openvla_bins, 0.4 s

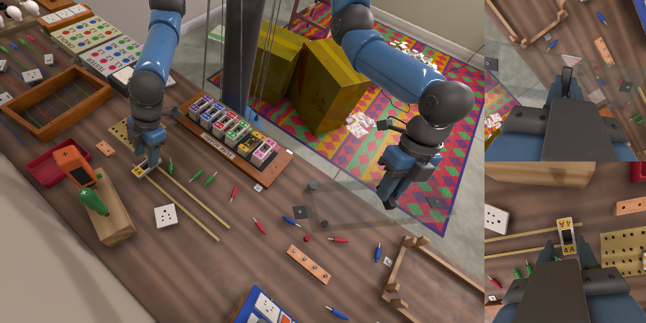R -274 -14 697, -27 67 69, -78 -58 25, 46. L 336 73 561, -6 78 63, -99 4 -15, 18. Base. Camera 1529, 11 -52 -85

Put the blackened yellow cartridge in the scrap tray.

190 103 120 107 113 134 65 128 128 128 128 128 128 0 128 128 128
